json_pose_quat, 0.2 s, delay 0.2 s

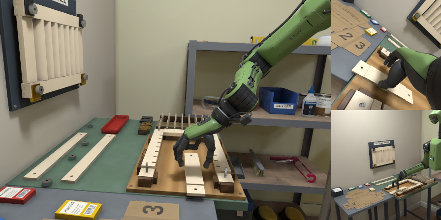R 342 -468 56, 3 -7 -100, 51 -86 7, 56, tips 15 12 124, 24 82 125, 6 82 125, -10 40 66. Base. Camera 946 -182 364, -82 -53 -23, -55 84 4
{"arm": {"position": [0.342, -0.468, 0.056], "rotation": [0.035, 0.963, 0.266, 0.004], "gripper": 0.056, "thumb": [0.015, 0.012, 0.124], "index": [0.024, 0.082, 0.125], "middle": [0.006, 0.082, 0.125], "ring": [-0.010, 0.040, 0.066]}, "base": [0.000, 0.000, 0.000]}

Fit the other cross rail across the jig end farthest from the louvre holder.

{"arm": {"position": [0.340, -0.468, 0.028], "rotation": [0.019, 0.963, 0.269, 0.002], "index": [0.023, 0.082, 0.125]}}
